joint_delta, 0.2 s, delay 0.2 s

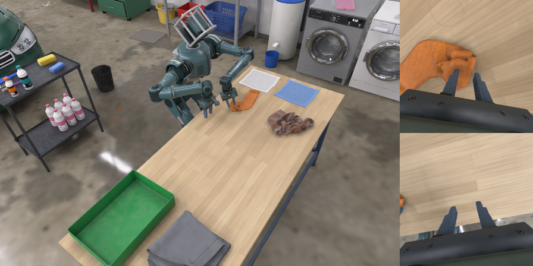R joints 122 73 -110 114 -77 96 -140, 387 -343 144, 1 0 -100, -1 -100 0, 42. L joints 97 -3 -101 92 88 -89 53, 392 -65 37, 15 17 -97, -65 -73 -23, 31. Torso joints 288. Base. Camera 1217 -1493 1350, -45 57 -69, 81 58 -4

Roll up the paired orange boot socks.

L481501488495486515498500 B500500500
